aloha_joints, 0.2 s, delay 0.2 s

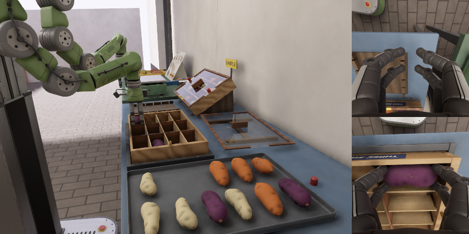R joints -44 2 24 76 134 128 81, 382 96 56, 0 0 -100, -12 99 0, 77, tips 19 -48 147, 18 45 147, -18 47 147, -18 -48 147. L joints 60 -10 46 78 117 152 -27, 276 540 142, 0 0 -100, -12 99 0, 19, tips 19 17 146, 18 -17 146, -18 -17 146, -18 16 147. Torso joints 792. Base. Camera 489 -951 398, 6 95 -31, 100 -8 -4
[1.055, -0.171, 0.811, 1.354, 2.039, 2.651, -0.472, 0.15, 0.019, 0.017, 0.146, 0.018, -0.017, 0.146, -0.018, -0.017, 0.146, -0.018, 0.016, 0.147, -0.770, 0.043, 0.423, 1.319, 2.346, 2.237, 1.418, 0.61, 0.019, -0.048, 0.147, 0.018, 0.045, 0.147, -0.018, 0.047, 0.147, -0.018, -0.048, 0.147, 0.792, 0.000, 0.000, 0.000]

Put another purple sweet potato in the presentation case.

[1.055, -0.171, 0.811, 1.354, 2.039, 2.652, -0.472, 0.15, 0.019, 0.017, 0.146, 0.018, -0.017, 0.146, -0.018, -0.017, 0.146, -0.018, 0.017, 0.147, -0.770, 0.041, 0.418, 1.322, 2.352, 2.226, 1.425, 0.64, 0.019, -0.050, 0.147, 0.018, 0.048, 0.147, -0.018, 0.049, 0.147, -0.018, -0.050, 0.147, 0.792, 0.000, 0.000, 0.000]
